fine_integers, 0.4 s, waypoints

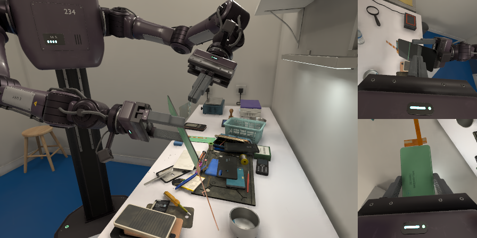R 677 189 1054, 61 78 -15, -61 34 -71, 72. L 657 241 1120, 31 -74 -60, -73 -59 34, 0. Camera 1026 4 1214, -84 44 -32, 48 88 -3
67695,18889,105386,-13006,11329,711,7181,65747,24107,111984,21972,-8308,8118,0

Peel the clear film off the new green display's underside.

67743,18655,105334,-12931,11356,713,5495,67988,27065,111311,21457,-8436,7627,0
